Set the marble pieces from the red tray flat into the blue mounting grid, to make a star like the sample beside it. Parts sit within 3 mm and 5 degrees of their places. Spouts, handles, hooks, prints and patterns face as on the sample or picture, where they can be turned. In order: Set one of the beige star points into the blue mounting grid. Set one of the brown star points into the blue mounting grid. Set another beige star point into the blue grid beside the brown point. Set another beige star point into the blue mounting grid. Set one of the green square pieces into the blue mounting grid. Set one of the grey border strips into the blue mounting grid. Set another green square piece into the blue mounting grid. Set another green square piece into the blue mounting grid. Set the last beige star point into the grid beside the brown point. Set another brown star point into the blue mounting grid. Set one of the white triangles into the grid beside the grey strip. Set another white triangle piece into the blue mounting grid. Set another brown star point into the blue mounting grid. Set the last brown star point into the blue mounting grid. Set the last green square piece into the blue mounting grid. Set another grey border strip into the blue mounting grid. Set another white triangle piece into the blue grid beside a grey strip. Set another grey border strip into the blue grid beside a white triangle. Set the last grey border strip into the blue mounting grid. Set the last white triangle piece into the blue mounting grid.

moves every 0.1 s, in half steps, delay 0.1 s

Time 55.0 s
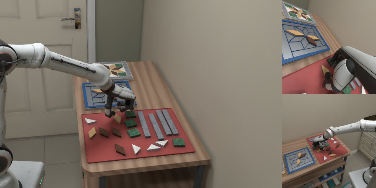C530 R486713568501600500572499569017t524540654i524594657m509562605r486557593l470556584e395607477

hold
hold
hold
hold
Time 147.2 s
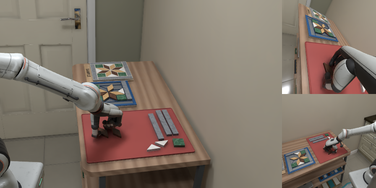C530 R472719541500600500551499586013t524542655i525591657m509562605r486557593l470555585e381605465

Rt500498500i500495500
Rt500499499i500498499
Rt501502498i501496498m500500497r500500497l500501497
Rt501506497i501495497m500499495r500500496l501500496
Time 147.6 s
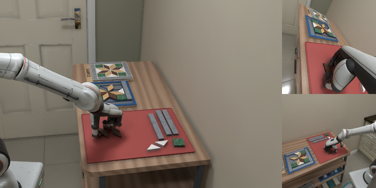C530 R472719541500600500551499586013t524541655i525589656m509562605r486557593l470555584e381605465

Rr500500496l501501496
Rt501508498i501493498m500500495r500500496l501501496
Rm500500495r500500496l501501496
R500496497r500501496
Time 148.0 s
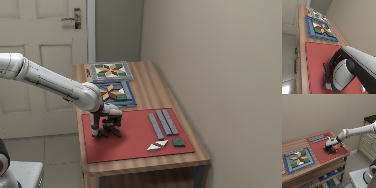C530 R472719541501600500551499586012t525541655i525588657m509561598r486557587l470556579e381605465

R500492497m500500496r500501496l500501497
R499480502i501493497m500500496r500501496l500501497
R499466504
R499462514m500501496r499501497l500501497
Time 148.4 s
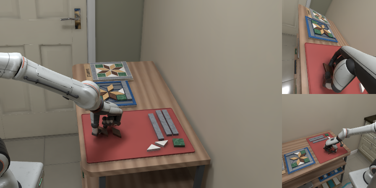C530 R472716541501600500551499586012t525542655i525589657m509561593r486558583l470558575e379605464

R497464529
R495472547
R495480563t500507497m500502498r500502498l500501499
R493490577
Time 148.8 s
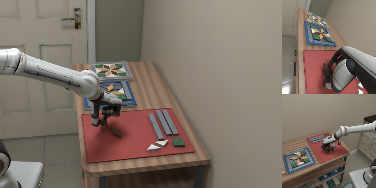C530 R471710549500600500551500586013t525542655i525589657m509562590r486559581l469558573e379605464

R492494589
R491498593503502500500
R491498596
R491498596503502500500
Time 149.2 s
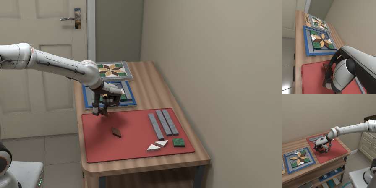C530 R469709572500600500552500585013t524542655i525589657m509564589r486560580l469559573e389606473

R491498596
R491498593
R491498596
R491498596503502500500
